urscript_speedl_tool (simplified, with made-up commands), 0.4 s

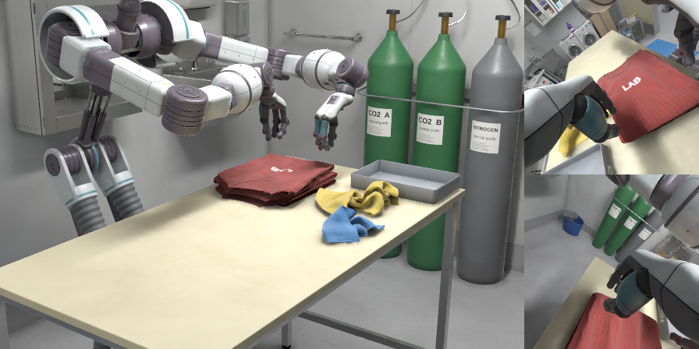R 36 623 2524, 0 100 -1, 59 1 81, 24, tips 21 36 153, 30 80 154, 6 80 154. L 215 625 2402, 0 100 1, 59 -1 81, 25, tips 21 -35 154, 30 -80 155, 6 -81 155. Base. Camera 764, 0 29 96, 100 0 0

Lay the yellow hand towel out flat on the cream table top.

right: speedl(in_tool([0.000, 0.000, -0.016, 0.00, 0.00, 0.00]), a=5)
right: rq_move(203)
right: set_thumb([0.000, 0.000, 0.000])
right: set_index([0.000, 0.000, 0.000])
right: set_middle([0.000, 0.000, 0.000])
left: speedl(in_tool([0.000, 0.000, -0.014, 0.00, 0.00, 0.00]), a=5)
left: rq_move(201)
left: set_thumb([0.000, 0.000, 0.000])
left: set_index([0.000, 0.000, 0.000])
left: set_middle([0.000, 0.000, 0.000])
set_base([0.000, 0.000, 0.000])
